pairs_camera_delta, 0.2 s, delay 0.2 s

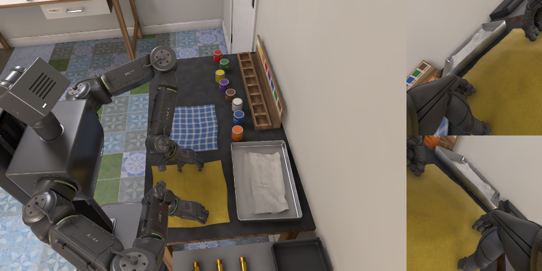R -36 284 1033, 6 62 79, 99 -10 0, 63, tips 12 0 104, 18 73 105, 3 79 105, -11 75 102, -23 77 91. L -51 135 1150, 6 61 79, -99 10 0, 64, tips 12 -1 104, 17 -76 105, 3 -79 105, -11 -76 103, -23 -70 92. Base. Camera 998, -5 -61 -79

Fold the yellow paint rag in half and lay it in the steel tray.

R: position x=+0 y=+2 z=+3 rotation rx=+0.0 ry=-0.2 rz=+0.2 grip=-13 thumb thumb_x=+0 thumb_y=+7 thumb_z=+0 index index_x=+0 index_y=-8 index_z=+1 middle middle_x=+0 middle_y=-1 middle_z=+1 ring ring_x=+0 ring_y=-8 ring_z=+0 little little_x=+0 little_y=-8 little_z=+1 | L: position x=+0 y=+2 z=+3 rotation rx=-0.1 ry=-0.3 rz=+0.2 grip=-19 thumb thumb_x=+0 thumb_y=-8 thumb_z=+1 index index_x=+0 index_y=+7 index_z=+1 middle middle_x=+0 middle_y=+1 middle_z=+0 ring ring_x=+0 ring_y=+6 ring_z=+0 little little_x=+0 little_y=+9 little_z=+0 | base forward=+0 left=+0 turn_left=+0.0
